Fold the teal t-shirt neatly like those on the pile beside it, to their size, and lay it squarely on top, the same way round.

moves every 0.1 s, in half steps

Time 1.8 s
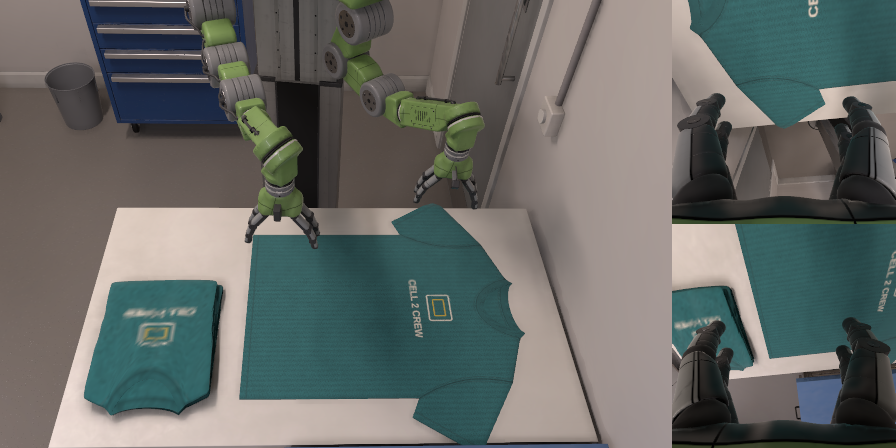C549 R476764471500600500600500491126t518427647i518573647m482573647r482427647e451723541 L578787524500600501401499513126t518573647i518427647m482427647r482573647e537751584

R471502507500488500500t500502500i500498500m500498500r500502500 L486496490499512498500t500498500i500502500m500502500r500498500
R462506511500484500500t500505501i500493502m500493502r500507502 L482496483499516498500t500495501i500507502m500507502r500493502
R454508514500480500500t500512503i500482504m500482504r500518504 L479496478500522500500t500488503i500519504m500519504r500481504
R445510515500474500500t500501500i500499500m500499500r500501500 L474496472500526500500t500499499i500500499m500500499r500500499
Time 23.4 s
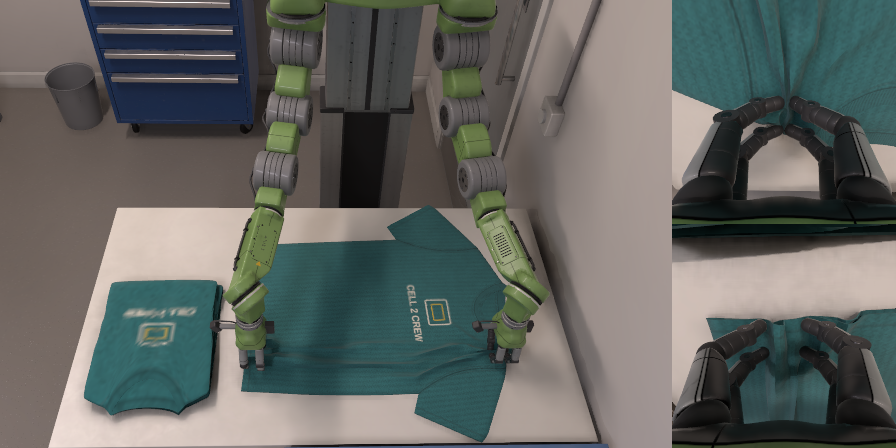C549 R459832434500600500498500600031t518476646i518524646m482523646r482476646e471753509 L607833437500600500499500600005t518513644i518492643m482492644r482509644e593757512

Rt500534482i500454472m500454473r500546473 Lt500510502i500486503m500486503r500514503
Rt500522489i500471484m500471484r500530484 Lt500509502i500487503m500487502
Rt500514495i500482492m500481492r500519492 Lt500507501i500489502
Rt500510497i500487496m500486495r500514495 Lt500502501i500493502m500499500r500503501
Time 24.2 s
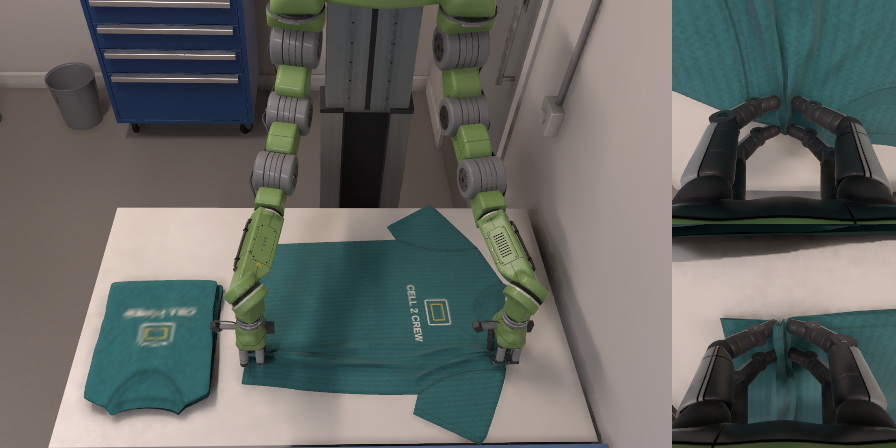C549 R459833435500600500498500600010t518486645i518512644m482513644r482488644e471753510 L607833437500600500499500600002t518511643i518493642m482492642r482508642e593757512

Rt500491502i500512503m500511503r500490503 Lt500494499i500507498m500509498r500492498
Rt500493502i500509502m500508502r500493502 Lt500498501i500502501m500504500r500496500
Rm500506501r500494501 L500498502t500500501i500500502m500502501r500498501
Rt500501500i500500501m500500501r500500501 Li500500501m500501500r500499500
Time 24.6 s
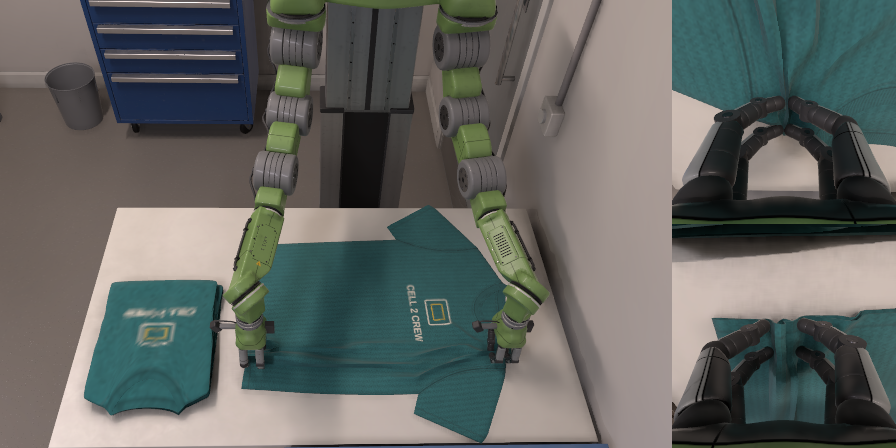C549 R459832434500600500498500600030t518477647i518523647m482522647r482478647e471753510 L607833437500600500499500600002t518511645i518493643m482492644r482508644e593757512

Rt500509497i500487496m500487496r500513496 Lt500502501i500497502m500498501r500501501
Rt500519493i500473489m500473489r500527489 Lt500505501i500492502m500493502r500506502
Rt500524489i500466483m500466482r500534482 Lt500507502i500489503m500490503r500510503
Rt500514494i500481491m500480490r500520490 Lt500506501i500490502m500490502r500510502
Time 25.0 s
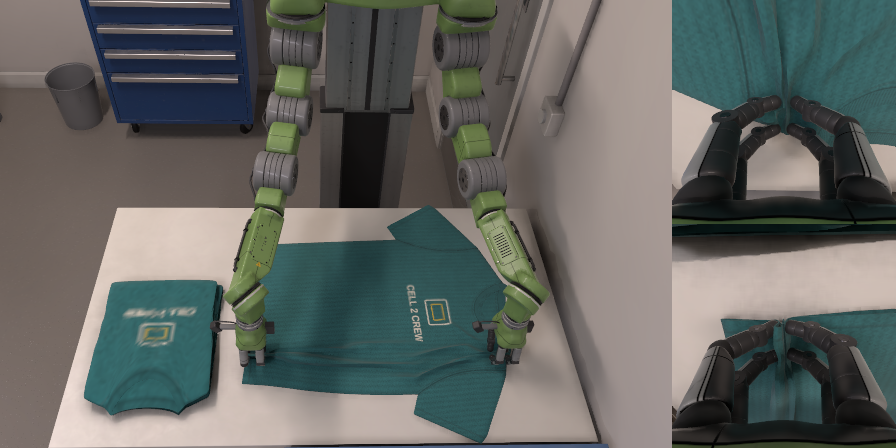C549 R459833435500600500498500600003t518489643i518508642m482509643r482491643e471753510 L607833437500600500499500600012t518515646i518488645m482487645r482513646e593757512

Rt500507498i500490497m500488496r500512496 Lt500505502i500491502m500492502r500508502
Rt500505499i500494499m500491498r500509498 Lt500502501i500495502m500499501r500504501
Rt500504499i500495499m500492498r500508498 Lt500497499i500504499m500507498r500495498
Rt500503500i500497500m500495499r500505499 Lt500490496i500514495m500516494r500485494
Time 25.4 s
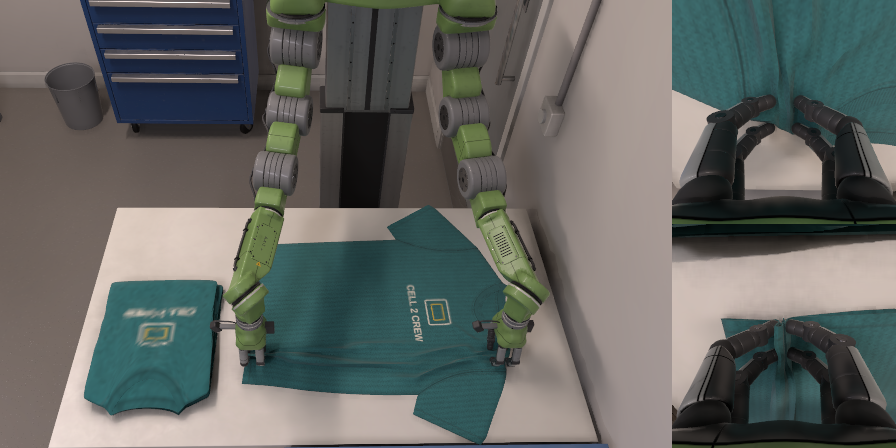C549 R459833435500600500498500600004t518489644i518509644m482510644r482491644e471753510 L607832437500600500499500600018t518517646i518484646m482483647r482517646e593757512

Rt500502500i500499500m500497499r500503499 Lt500485494i500521491m500522490r500478491
Rt500501501i500500501m500498500r500502500 Lt500490496i500515494m500515494r500485494
Rm500498500r500501500 Lt500496499i500506498m500507498r500493498
Rt501500500i500500501m500499500r500501500 Lt500494498i500509496m500510496r500490496
Rt500498500i500501500m500501500r500499500 Li500509496m500510496r500490496
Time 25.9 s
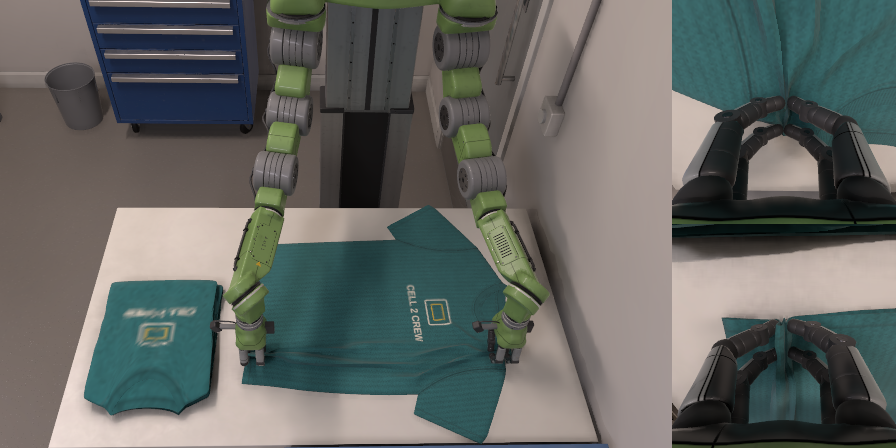C549 R459832435500600500498500600007t519488646i518511646m482511646r482490645e471753510 L607833437500600500499500600001t518510644i518493643m482492644r482508643e593757512

Rt500499501i500501501m500501501r500498501 Lt500487494i500518491m500519490r500481491
Rt500502500i500497500m500497500r500502500 Lt500482491i500526486m500527485r500473485
Rt500508497i500489496m500489496r500511496
Rt500513494i500481491m500481491r500519491 Li500525486m500526485r500474485
Rt500520490i500473484m500472484r500528484 Lt500473484i500535474m500537474r500463474
Rt500520489i500472483m500471483r500529483 Lt500471482i500537472m500538471r500462471
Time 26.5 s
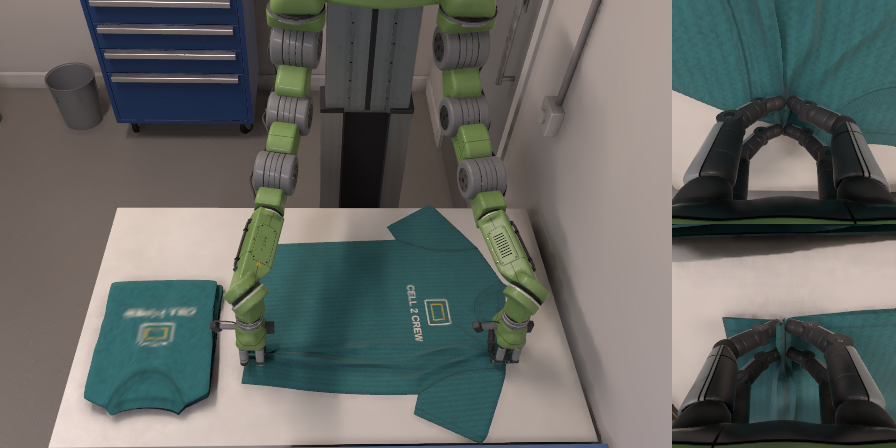C549 R459832434500600500498500600002t518490645i518509645m482509645r482491645e471753510 L607833437500600500499500600000t518510644i518494644m482492644r482507644e593757512

Rt500528482i500462472m500461471r500539472 Lt500471481i500538470m500539470r500461470
Rt500531479i500459468m500458467r500541468 Lt500470481m500540470r500460470
Rr500542467 Li500539470
Ri500459468
Lm500540469r500460469
Rm500457467
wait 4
R500498504 L500496502
R500494504 L500492504
R500488504498500500500 L500486504498500500500
R500478504 L500478504
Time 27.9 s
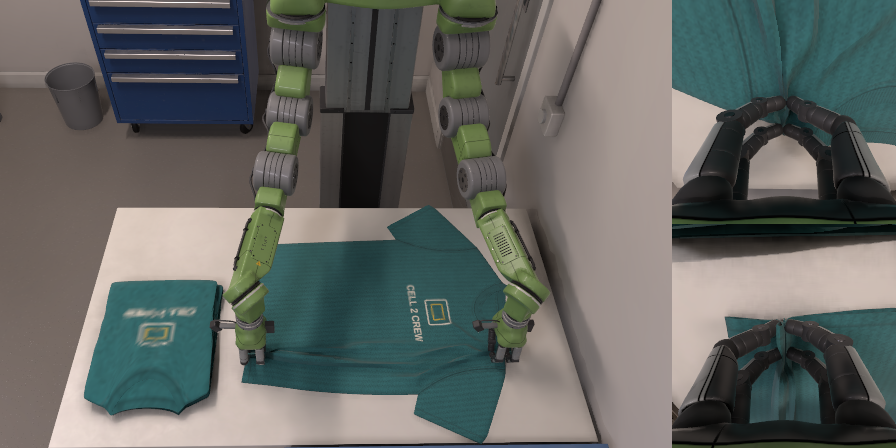C549 R459831435500600500498500600001t518491645i518508644m482509645r482492645e471754510 L607832437500600500499500600000t518509644i518494643m482493644r482507644e593757513

R500470504498500500500 L500470504496500500500
R500464502496500500500e500496498 L500464502e498488504
R500458504496500500500 L500460504498500500500
R498452504496500500500 L500452502496500500500
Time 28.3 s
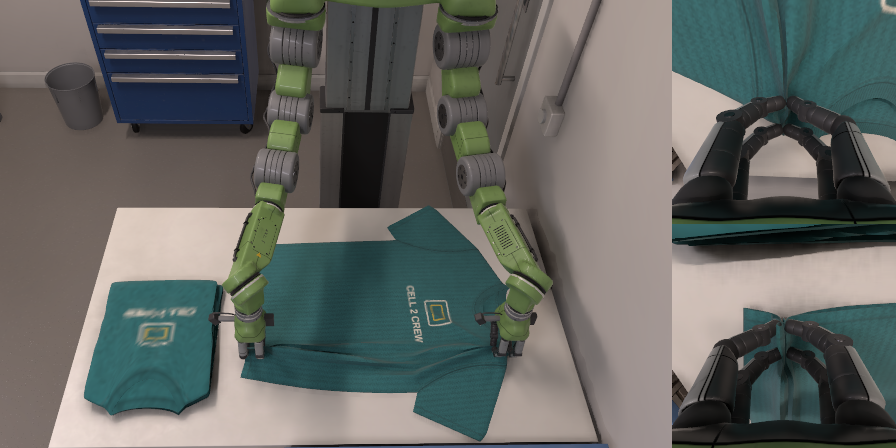C549 R459824435500600497498503600001t518491645i518508644m482509645r482492645e471754513 L607824437500600497499503600000t518509644i518494643m482493644r482507644e592756515

R498450504496500500500 L500450504496500500500
R498448504496500500500 L502448504496498500500
R500450502496500500500 L502448502496500500500
R500452502496500500500 L502450504496500500500
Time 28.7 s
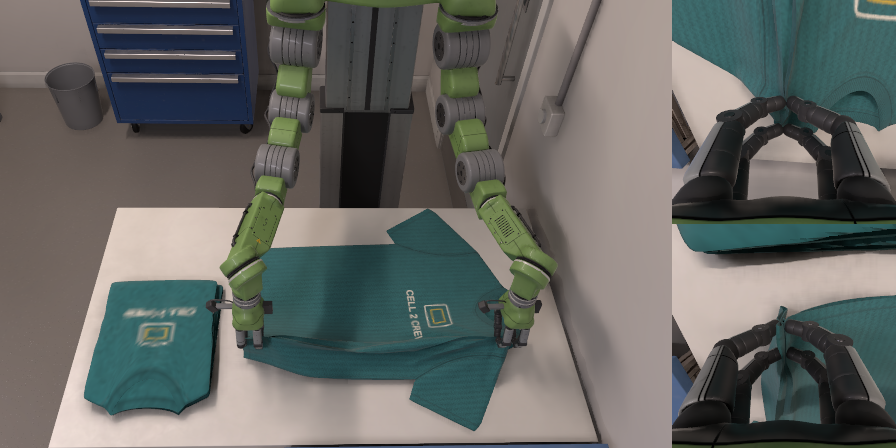C549 R459815435500600494498506600001t518491645i518508644m482509645r482492645e472753515 L607816438500600494498506600000t518509644i518494643m482493644r482507644e592755517

R500456502 L500454502
R498460502498500500500 L500464504498500500500
R500468502498500500500 L500468502
R500476504498500500500 L500476502498500500500
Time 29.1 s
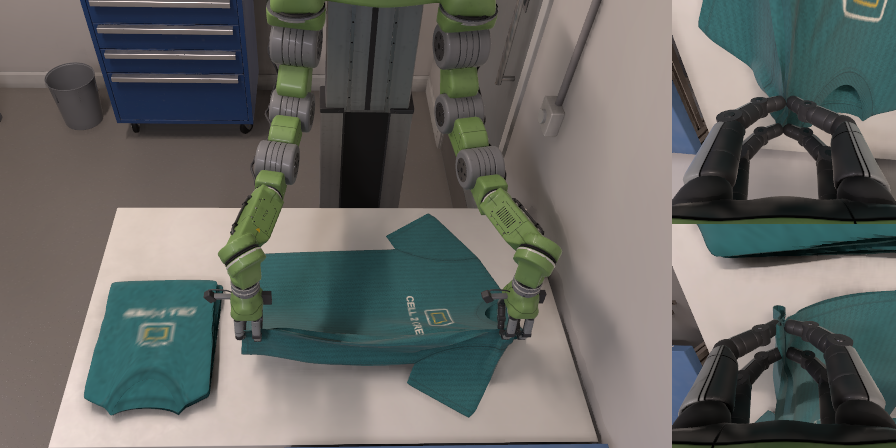C549 R459806435500600492498508600001t518491645i518508644m482509645r482492645e472751516 L608806437500600492498508600000t518509644i518494643m482493644r482507644e592754518

R500484504 L500482502
R500490502 L500490504
R500494502 L500494502
R500496502
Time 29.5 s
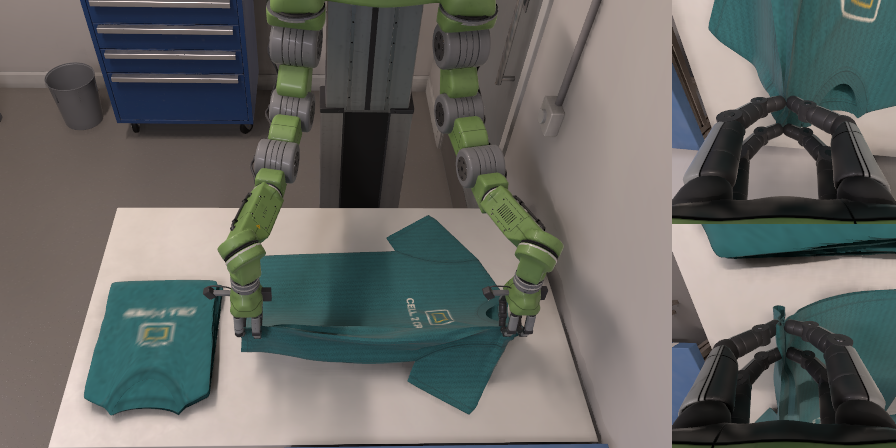C549 R459804435500600492498508600001t518491645i518508644m482509645r482492645e472750516 L608804437500600491498509600000t518509644i518494643m482493644r482507644e592753518

L500498502
hold
hold
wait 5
R500496502498500500500 L500496502
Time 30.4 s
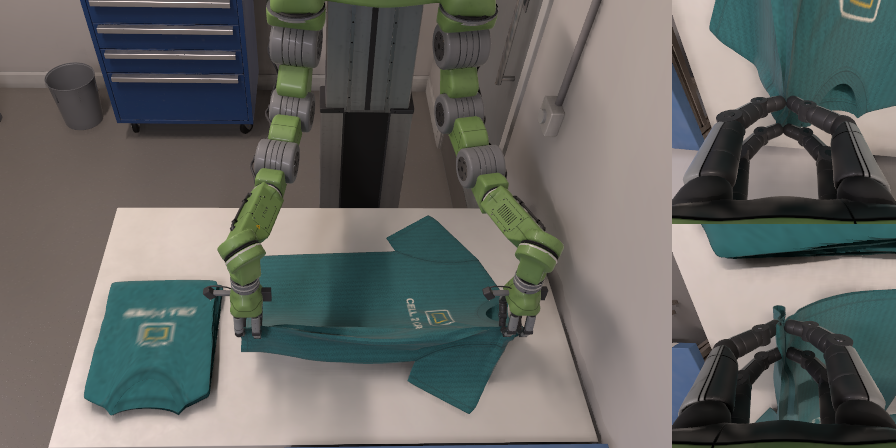C549 R459804435500600492498508600001t518491645i518508644m482509645r482492645e472750516 L608804437500600491498509600000t518509644i518494643m482493644r482507644e592753518

R500494502 L500494502
R500488502498500500500 L500488502498500500500
R500484502498500500500 L500484500496500500500
R500480500496500500500 L500480500496500500500
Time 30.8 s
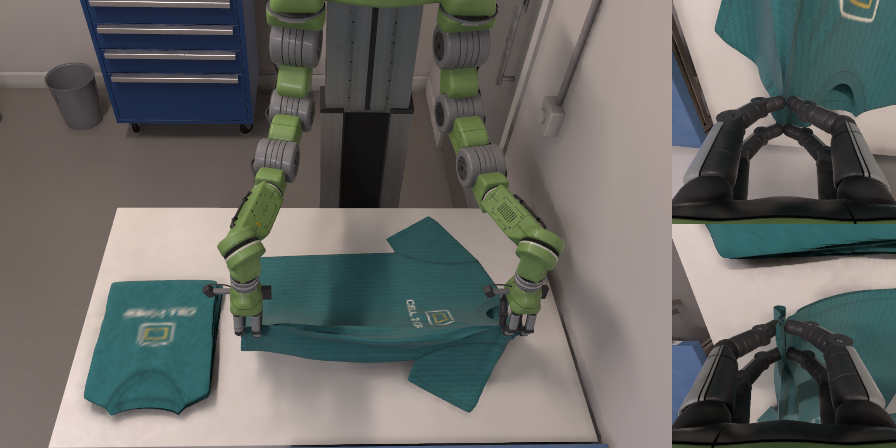C549 R459802435500600490498510600001t518491645i518508644m482509645r482492645e472750517 L607802437500599490498510599000t518509644i518494643m482493644r482507644e592753518

R500476498494500500500 L500476500496500500500
R500470498494500500500 L500470498494500500500
R500466498494500500500 L500464496492500500500
R500460496492500500500m500458467 L500460496492500500500
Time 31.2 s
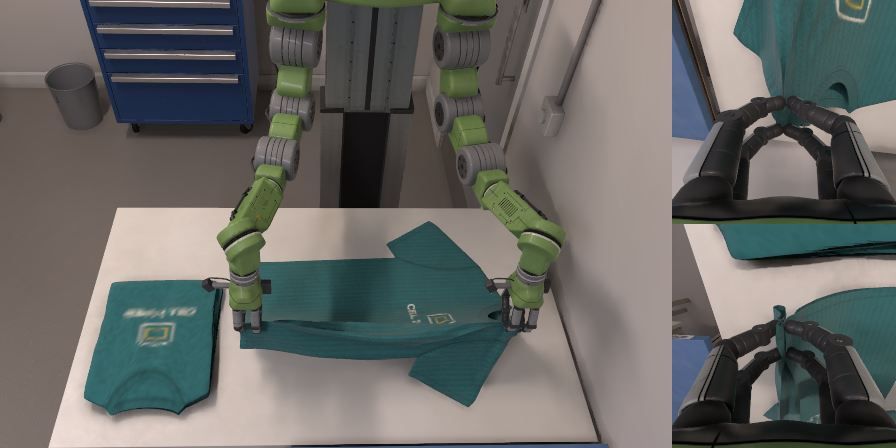C549 R459796434500599486498514599001t518491645i518508644m482509645r482492645e472749517 L607796436500599486498514599000t518509644i518494643m482493644r482507644e592752519

R498456494492500500500 L502456494492500500500
R498452492490500500500 L500452494492500500500
R500446492490500498500 L500446492490500500500
R500442492488500498500 L500444490488500500500
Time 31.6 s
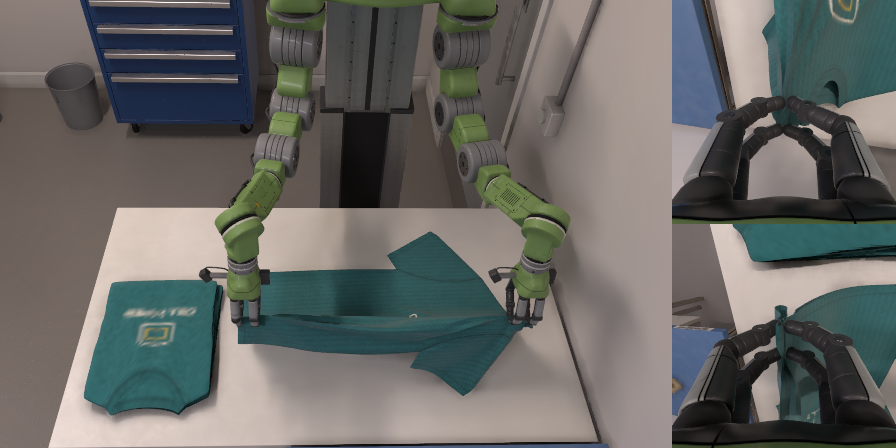C549 R459786431501598480498520598001t518491645i518508644m482509645r482492645e471746518 L608786434500598480498520598000t518509644i518494643m482493644r482507644e592749519

R500438490488500500500 L500440490488500500500
R500438488488500500500 L500436490488500500500
R500436488488500500500 L500434488488500500500
R500436488486500500500 L500436488488500500500
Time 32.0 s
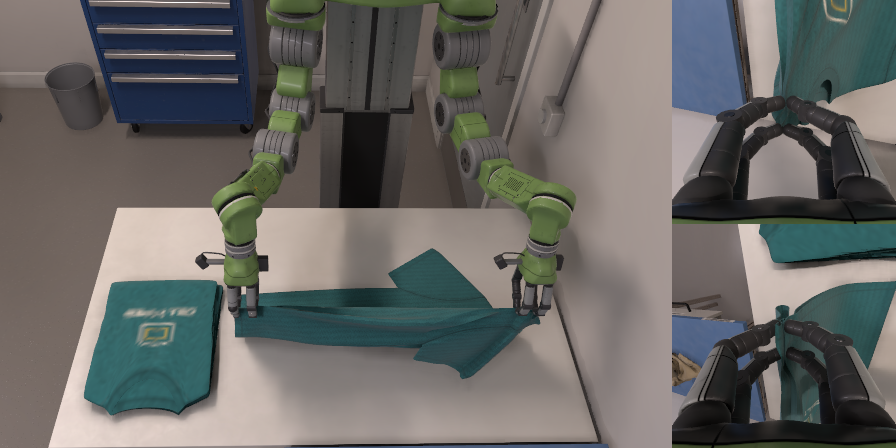C549 R459773428501596471498529596001t518491645i518507644m482509645r482492645e471743517 L608773431500596471498529596000t518509644i518494644m482492644r482507644e593746518

R500436488486500500500 L500436488486500500500
R500436486486500500500 L500436488486500500500
R500434486486500500500 L500436486486500500500
R500436488488500500500 L500436486486500500500
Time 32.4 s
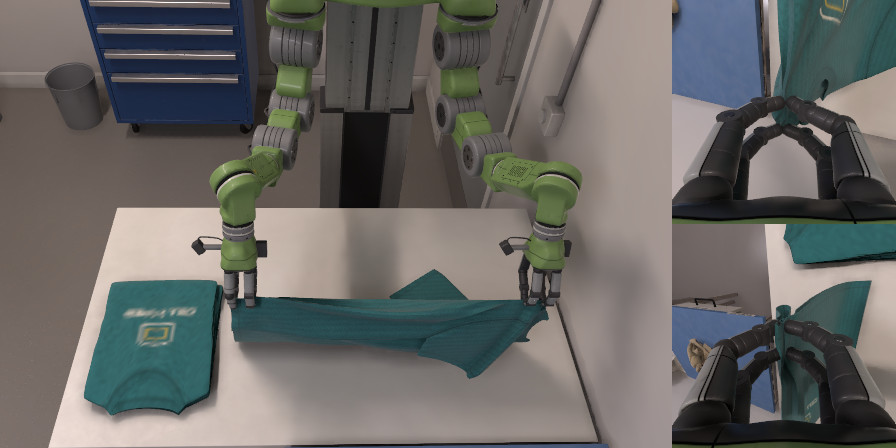C549 R459760424501592462498538592001t518491645i518507644m482509645r482492645e471738516 L608760427501592462498538592000t518509644i518494644m482492644r482506644e593742516

R500438486488500500500 L500438486488500500500
R500438486486500500500 L500436486488500500500
R500436486486500500500 L500436486486500500500
R500438486488500500500 L500438486486500500500
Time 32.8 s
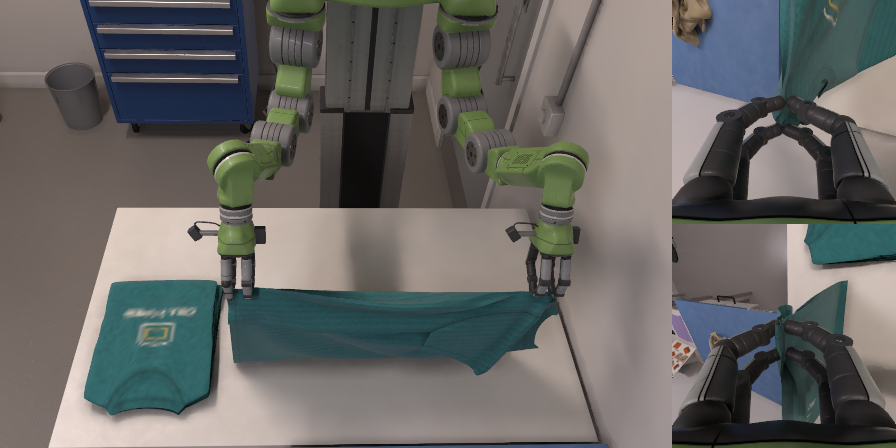C549 R459749421501589455498545589001t518490645i518507643m482508644r482492645e470734514 L608749424501589455498545589000t518509644i518494644m482492644r482506644e594737514

R500436484488500500500 L500436484488500500500
R500438484486500500500 L502438484488500500500
R500438484486500500500i500460470 L500438484486500500500
R500438482486500500500 L500438484486500500500
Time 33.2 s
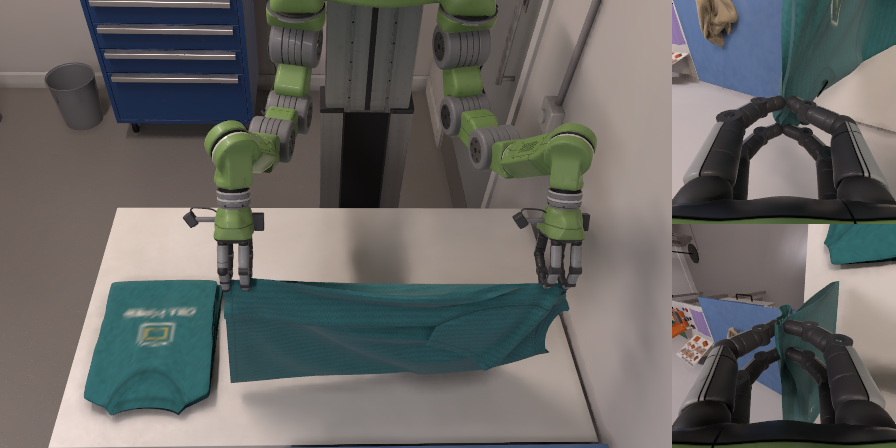C549 R459736417501585447498553585001t518490645i518507643m482508644r482492645e470728511 L608736419501585447498553585000t518509644i518494644m482492644r482506643e595731511

R500438482486500500500 L500438482488500500500i500539469
R500438482488500500500 L500438482488500500500
R500440482488500500500 L500440482488500500500
R500442484488500500500 L500444484488500500500
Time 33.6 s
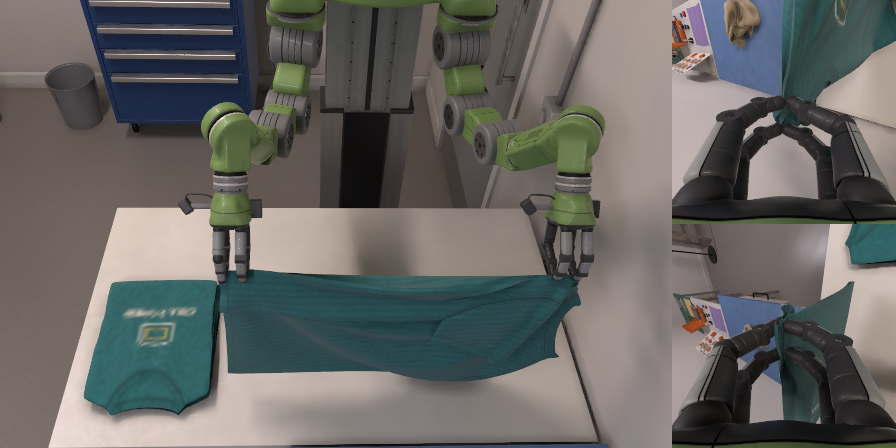C549 R459721411501579439499561579001t518490645i518507643m482508644r482492645e469721508 L608721414501579439498561579000t518509644i518494644m482492644r482506643e595724507

R500448484488500498500 L500448484488500500500
R498452486488500500500 L500452486488500500500
R498456488490500500500 L500456488490500498500
R500460490492500500500 L500460490492500500500
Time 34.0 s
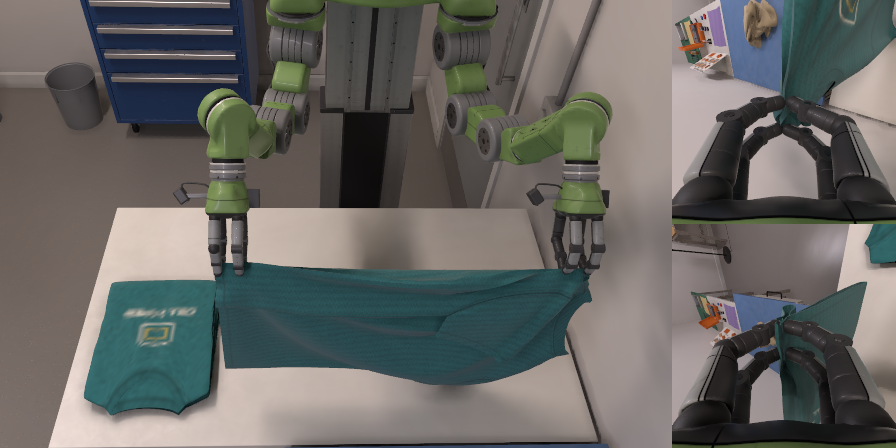C549 R459711407501575434499566575001t518490645i518507643m482508644r482492645e469716505 L608711410501575434499566575000t518509644i518494644m482492644r482506643e596719505

R500466490492500500500 L500464490492500500500
R502470492492500500500 L502470492494500500500
R500474494494500500500 L500476494494500500500
R500478496494500500500 L500478496
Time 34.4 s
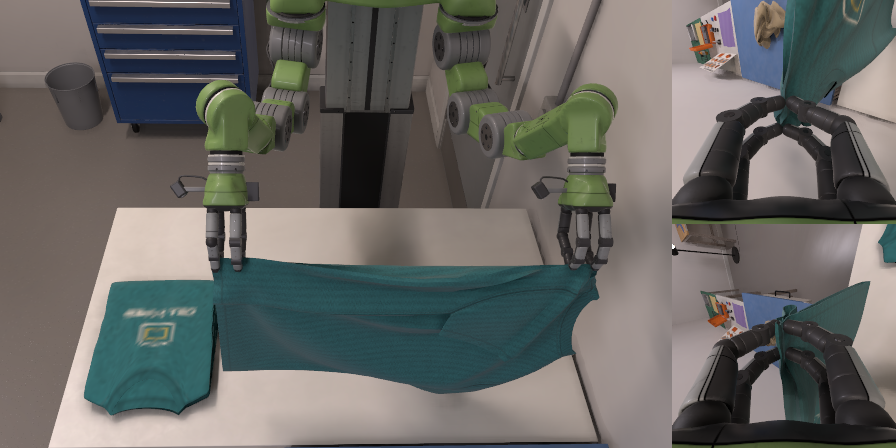C549 R459705405501572431499569572001t518490645i518507643m482508644r482492645e468713504 L608705407501572431499569572000t518509644i518494644m482492644r482506643e596715503

R500484498 L500484498496500500500
R500488500 L500488500
R500492502498500500500 L500492502
L500494502498500500500
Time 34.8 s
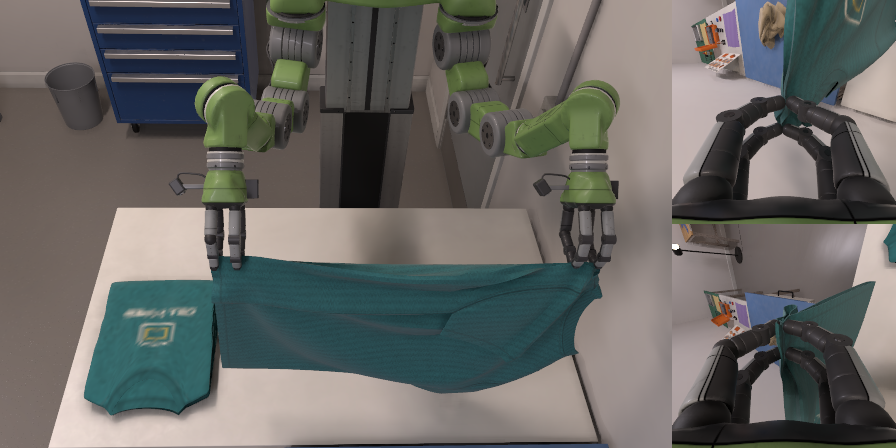C549 R459703404501571429499571571001t518490645i518507643m482508644r482492645e468711503 L608703406501571430499570571000t518509644i518494644m482492644r482506643e596714503

hold
L500498504
hold
hold
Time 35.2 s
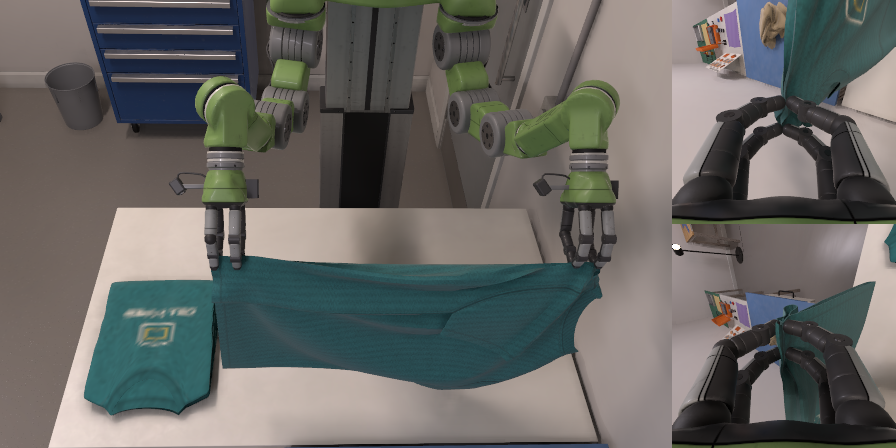C549 R459703404501571429499571571001t518490645i518507643m482508644r482492645e468712503 L608702406501571429499571571000t518509644i518494644m482492644r482506643e596714503

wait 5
L500500506
R500500508 L500502508
R500504512 L500504512
R500506516500500500500 L500506516502500500500
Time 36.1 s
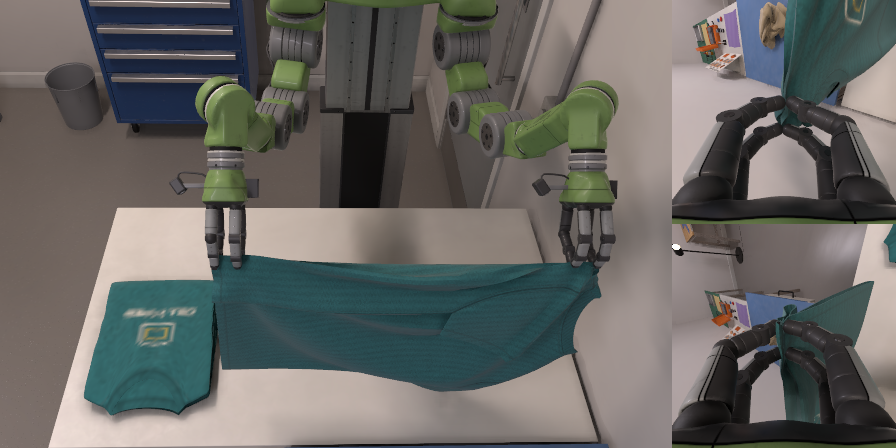C549 R459703405501571429499571571001t518490645i518507643m482508644r482492645e468713504 L608703407501570429499571570000t518509644i518494644m482492644r482506643e596715503

R500510520502500500500 L500508520
R498514524 L500512524
R498516526502500500500 L500516528502500500500
R500518530502500500500 L499520532
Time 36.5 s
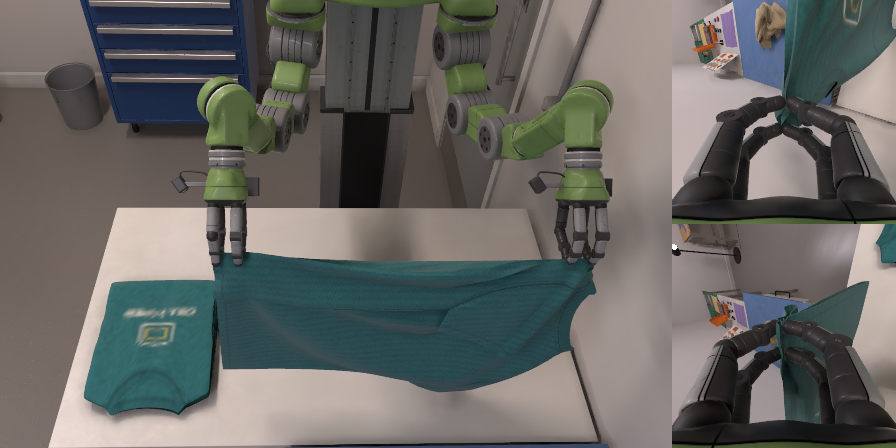C549 R459706409501571430499570571001t518490645i518507643m482508644r482492645e468716506 L608706411501571430499570571000t518509644i518494644m482492644r482506643e596719505

R499522536504500500500 L501522534504500500500
R499524540 L501524538
R499526540504500500500 L499524540504500500500
R499526540 L497526540504500500500
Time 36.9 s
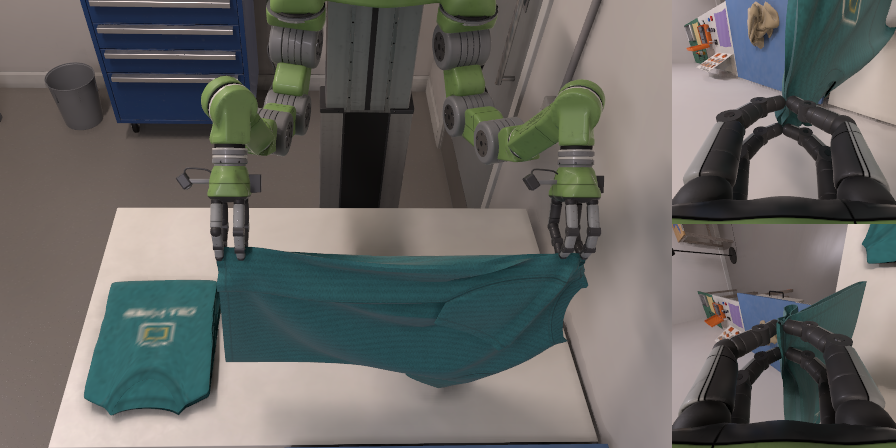C549 R459712416501573432499568573001t518490645i518507643m482508644r482492645e468723510 L608711419501573431499569573000t518509644i518494644m482492644r482506643e596725510

R497526540504500500500 L499526540504500500500
R499528540 L499526540504500500500
R499526540504500500500 L499526540504500500500
R499526540504500500500 L499526540504500500500
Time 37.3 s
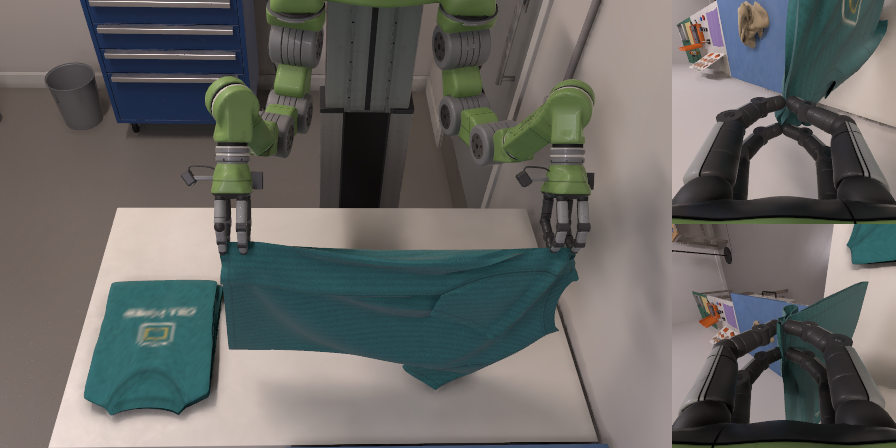C549 R459718424501574433499567574001t518490645i518507643m482508644r482492645e469729516 L608717427501574433499567574000t518509644i518494644m482492644r482506643e596732515

R499526540504500500500 L499526540506500500500
R499526540504500500500 L499526540
R499524540506500500500 L499526540504500500500
R497526540 L499526540504500500500
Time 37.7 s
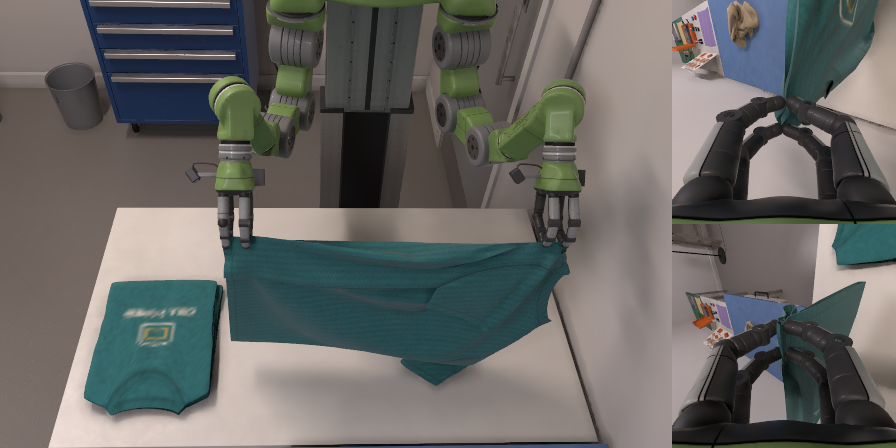C549 R459723432501576435499565576001t518490645i518507643m482508644r482492645e469734522 L607723435501576435499565576000t518509644i518494644m482492644r482506643e595737520

R497526540504500500500 L499526540504500500500
R499528538504500498500 L499528540506500500500
R501528538504500498500 L499530538
R499530538504500500500 L499530536504500500500
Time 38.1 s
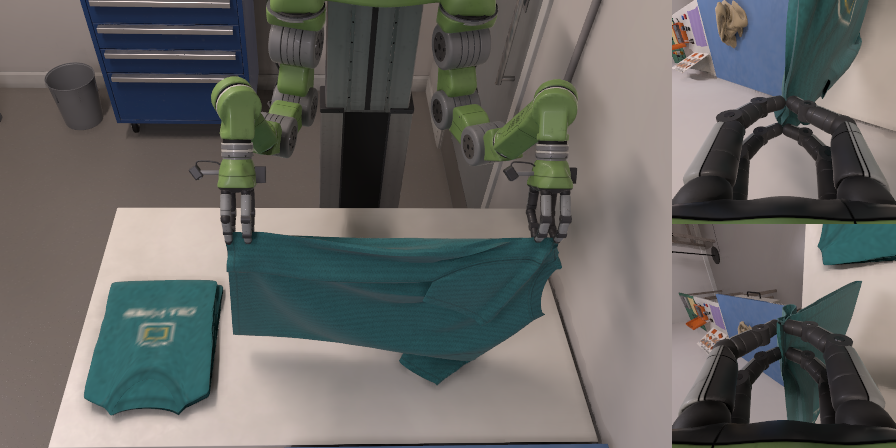C549 R458729440501578437499563578001t518490645i518507643m482508644r482492645e470740528 L607730443501578437499563578000t518509644i518494644m482492644r482506643e594743526

R499530538506498500500 L499528536504500500500
R499528536 L499528538506500500500
R497530536504500500500 L499530536
R499530536504500500500 L499530534504500500500
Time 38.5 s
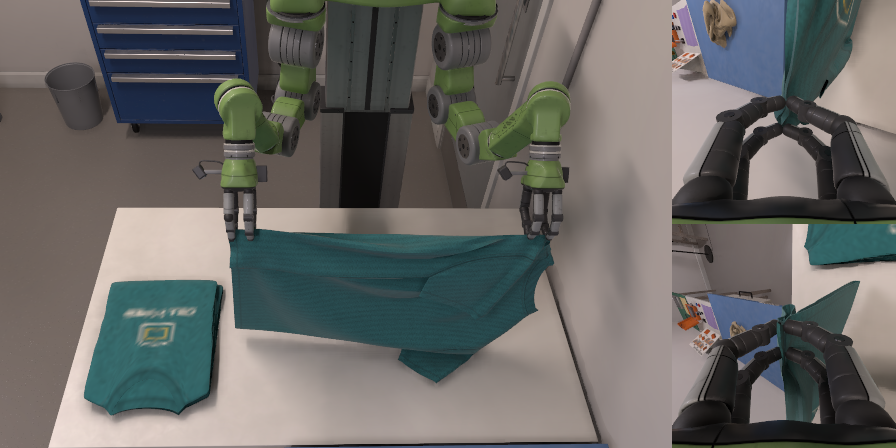C549 R458735447502579439498561579001t518490645i518507643m482508644r482492645e471745534 L607735449501579439499561579000t518509644i518494644m482492644r482506643e593748533

R499528532504500500500 L501528532504500500500
R500524528504500500500 L502526530504500500500
R500522524504500500500e502518510 L500522524504500500500
R500518520e500520506 L498518520
